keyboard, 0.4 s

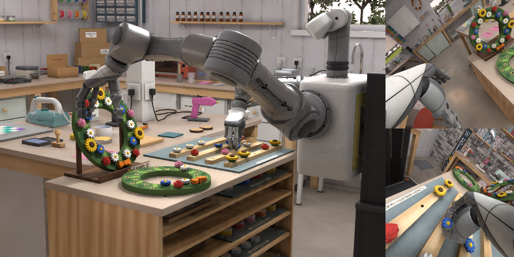R 179 512 2353, 0 100 0, -46 0 -89, 22, tips 15 31 134, 26 70 135, 6 69 135, -11 44 68. L -239 269 1595, 0 100 0, 84 0 -54, 104, tips 9 10 133, 25 -112 135, 6 -113 135, -11 -113 131. Base. Camera 1421, 0 19 98, 100 -1 0

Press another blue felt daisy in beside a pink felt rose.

R> a9 r37 s10 x16 index 0 -1 0 ring 0 1 -4
